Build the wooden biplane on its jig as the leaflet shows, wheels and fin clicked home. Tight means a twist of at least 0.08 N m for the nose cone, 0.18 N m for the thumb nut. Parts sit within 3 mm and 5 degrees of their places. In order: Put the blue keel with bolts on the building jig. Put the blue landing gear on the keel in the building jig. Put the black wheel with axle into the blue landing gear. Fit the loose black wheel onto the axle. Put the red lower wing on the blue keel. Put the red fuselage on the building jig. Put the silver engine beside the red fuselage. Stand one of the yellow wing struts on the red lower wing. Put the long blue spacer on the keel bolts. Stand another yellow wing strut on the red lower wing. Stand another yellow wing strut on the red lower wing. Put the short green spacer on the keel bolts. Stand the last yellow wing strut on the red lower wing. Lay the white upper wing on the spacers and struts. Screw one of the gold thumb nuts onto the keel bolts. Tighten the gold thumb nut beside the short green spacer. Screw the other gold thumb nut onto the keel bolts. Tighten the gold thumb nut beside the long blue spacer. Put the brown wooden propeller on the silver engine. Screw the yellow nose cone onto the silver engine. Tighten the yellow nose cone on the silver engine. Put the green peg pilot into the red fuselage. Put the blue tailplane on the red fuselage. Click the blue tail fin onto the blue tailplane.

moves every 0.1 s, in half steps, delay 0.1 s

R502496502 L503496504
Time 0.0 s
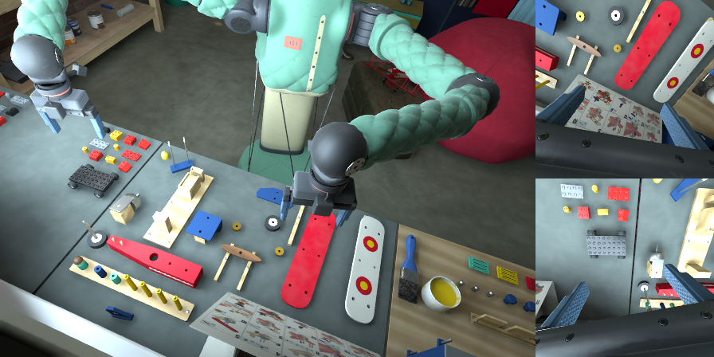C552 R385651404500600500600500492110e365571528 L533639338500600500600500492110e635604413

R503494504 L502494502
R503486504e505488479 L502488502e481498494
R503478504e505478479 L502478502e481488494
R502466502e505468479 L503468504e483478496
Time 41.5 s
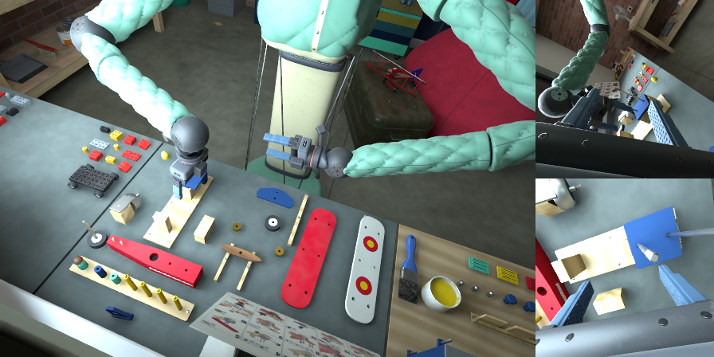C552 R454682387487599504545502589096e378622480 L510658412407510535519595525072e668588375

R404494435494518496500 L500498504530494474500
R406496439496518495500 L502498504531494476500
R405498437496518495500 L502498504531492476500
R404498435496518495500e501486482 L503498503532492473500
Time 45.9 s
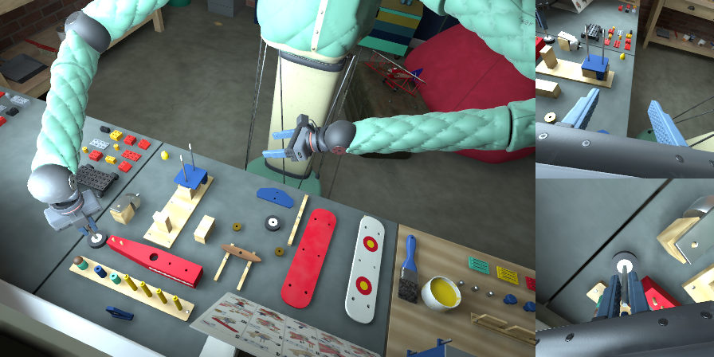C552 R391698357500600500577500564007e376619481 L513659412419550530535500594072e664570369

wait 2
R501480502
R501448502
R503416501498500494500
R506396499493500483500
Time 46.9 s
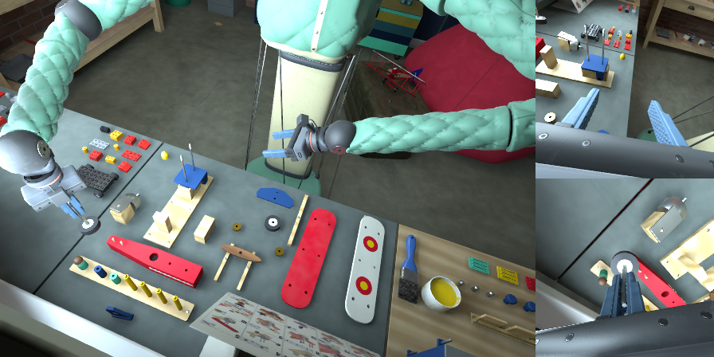C552 R392672356515599494576492564007e369611486 L513659412419550530535500594072e665571369

R552410530489500465500
R564436537488500464500
R575464546488500464500
R588480557486500463500
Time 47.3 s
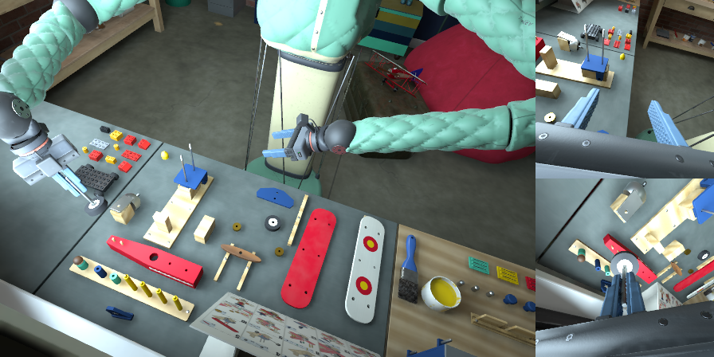C552 R401654361538591486573480565007e366610495 L513659413419550530535500594072e665571370

R596490565487500464500e499528564
R600494570487500466500
R602492569489500465500
R605494570489498465500
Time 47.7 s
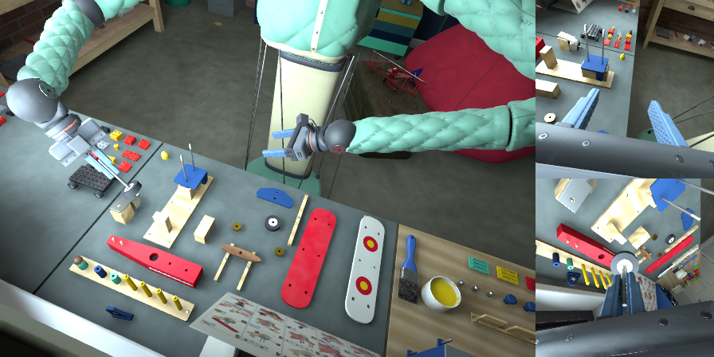C552 R419651373558578478567469567007e365615510 L512659413419550530535500594072e664571369

R603494571487498466500
R602492569487500466500
R600492570489500465500
R600492570487500466500e519534553
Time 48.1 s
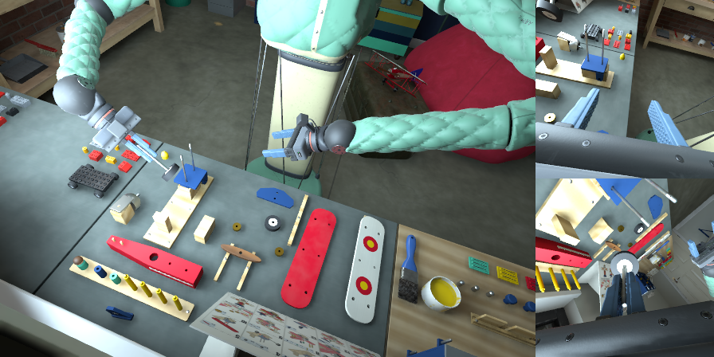C552 R437650385573563473559461571007e366621525 L512659413419550530535500594072e664570369

R598492569487500466500
R600490570487500466500
R594490566487500466500
R589492564487500466500
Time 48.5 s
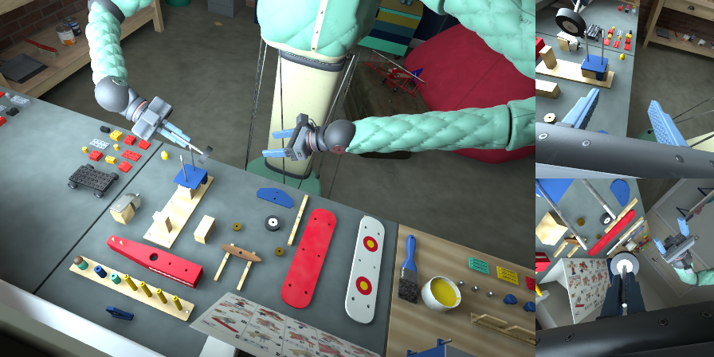C552 R460649401586539468548454574007e370627538 L512659413419550530535500594072e664570369

R584500562489500465500
R580510559489498470500e557566545
R582524558490498472500e565572544
R574534551491500474500e574576544
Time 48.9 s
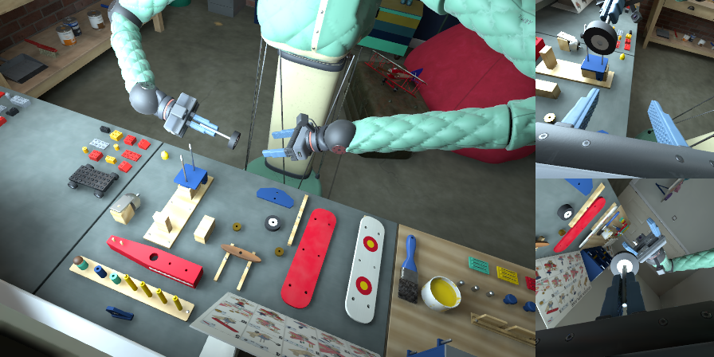C552 R477649413593516466537450578007e380639549 L512659413419550530535500594072e664570369

R568536536492500477500e572572530
R560522513
R545508498
R523500497500500500500
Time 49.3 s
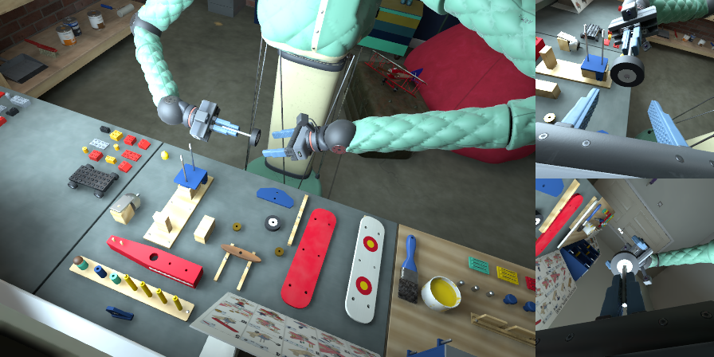C552 R491655420594500466530450581007e393651556 L513659413419550530535500594072e664570369

hold
hold
hold
R501498502
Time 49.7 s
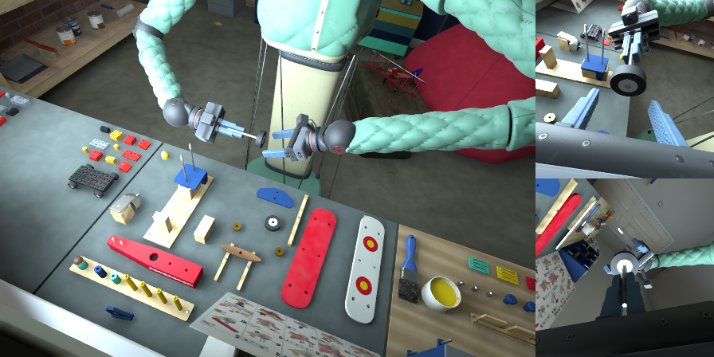C552 R494656419594500466530450581007e394652555 L512659413419550530535500594072e663570369

hold
R500500500
hold
R501500502
